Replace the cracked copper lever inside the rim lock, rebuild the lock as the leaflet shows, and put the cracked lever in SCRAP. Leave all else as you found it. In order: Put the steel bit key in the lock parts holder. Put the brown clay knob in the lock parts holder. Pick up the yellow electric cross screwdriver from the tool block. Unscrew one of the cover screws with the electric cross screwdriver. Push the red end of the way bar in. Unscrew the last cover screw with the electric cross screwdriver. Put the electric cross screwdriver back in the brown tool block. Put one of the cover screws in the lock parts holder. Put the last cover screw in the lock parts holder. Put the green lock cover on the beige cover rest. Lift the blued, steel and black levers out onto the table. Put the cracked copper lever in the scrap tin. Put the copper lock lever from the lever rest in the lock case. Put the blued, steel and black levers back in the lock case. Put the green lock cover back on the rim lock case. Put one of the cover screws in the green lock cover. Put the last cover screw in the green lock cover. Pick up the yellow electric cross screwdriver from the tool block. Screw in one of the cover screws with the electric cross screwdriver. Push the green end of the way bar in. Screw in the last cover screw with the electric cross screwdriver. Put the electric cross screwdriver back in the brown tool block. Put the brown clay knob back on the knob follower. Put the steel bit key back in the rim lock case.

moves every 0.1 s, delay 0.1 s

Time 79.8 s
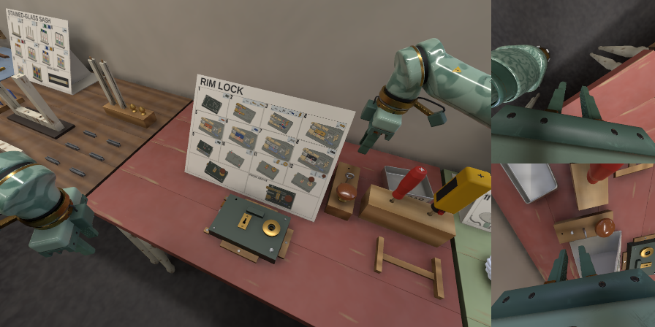C548 R575601352494600503458501409022e612550285 L417622299500600500476500597028e365552250 E500548

R499492470499493500500
R498507459499490499500
R496516453499488499500
R493519452499487499500
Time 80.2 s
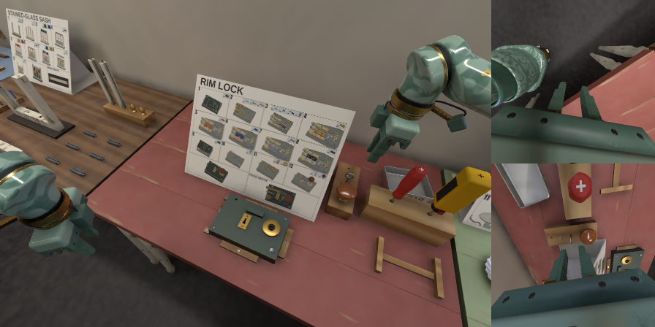C548 R574602337495600503471501404022e620551277 L417621299500600500476500597028e365552250 E500548

R484521456499487499500
R474521462499487499500
R464521470499488499500
R457520476499488499500
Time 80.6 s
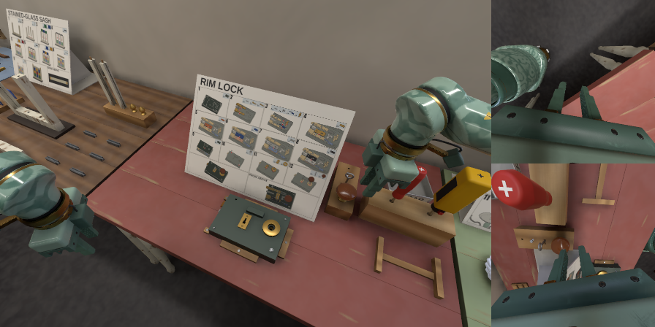C548 R566609322496600501487501401022e623554272 L417621299500600500476500597028e365552250 E500548

R454520478499487499500
R454519479499487499500
R454519479500488499500
R454519479500488499500
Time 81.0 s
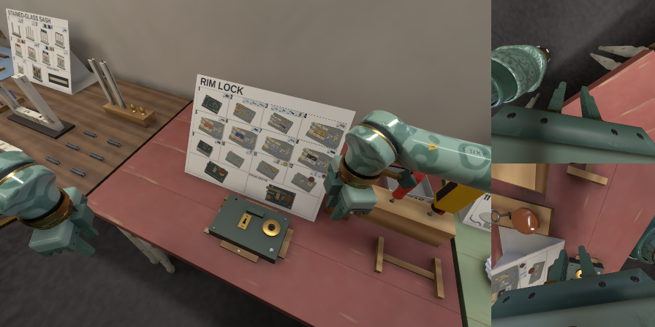C548 R547618313497600500505500400022e615560279 L417621299500600500476500597028e365552250 E500548

R454519479500488499500
R454519479500488499500
R456518481500488499500
R459517482501489499500
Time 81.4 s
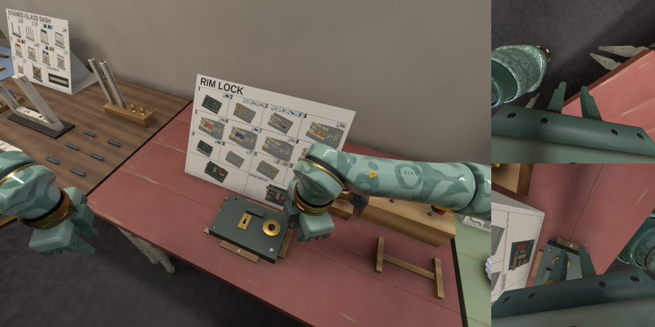C548 R525627303500600499525500403022e597569290 L417621299500600500476500597028e365552250 E500548

R469513486501492500500e472505512
R481508491500495500500e483497509
R492504496500497500500e492496505
Re498498501
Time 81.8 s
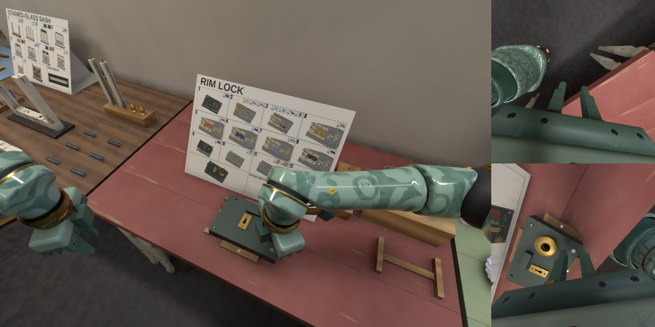C548 R516631299501600500534500406022e588569294 L417621299500600500476500597028e365552250 E500548

R500499499500500501500
R500499500
hold
hold
hold
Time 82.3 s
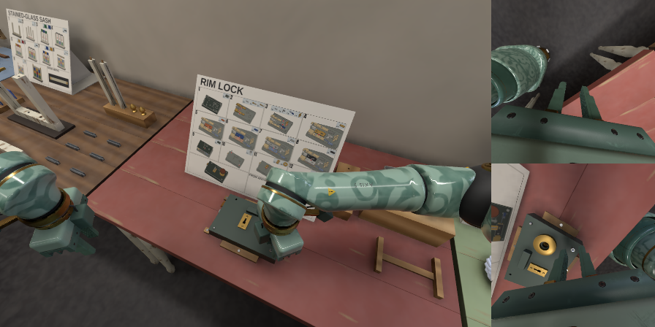C548 R515631299500600500534500406022e588570294 L417622299500600500476500597028e365552250 E500548

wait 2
R500502500
R499505500
R499508499
R499509499
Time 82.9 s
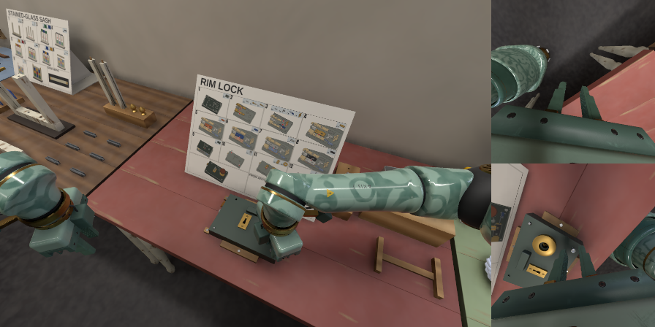C548 R515633299500600500534500406022e588570294 L417622299500600500476500597028e365552250 E500548

R499507500
R499505500
hold
hold
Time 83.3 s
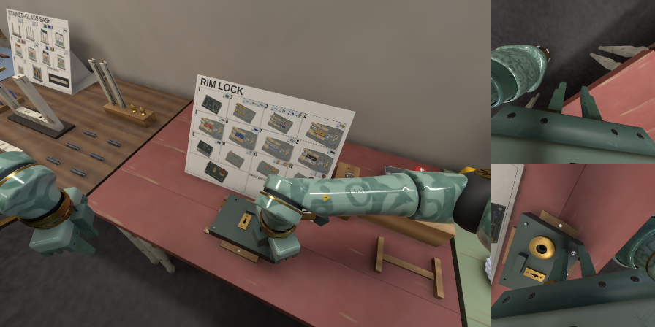C548 R515636299500600500534500406022e587572293 L417622299500600500476500597028e365552250 E500548

R500499500500500500478
hold
hold
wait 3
R500497500
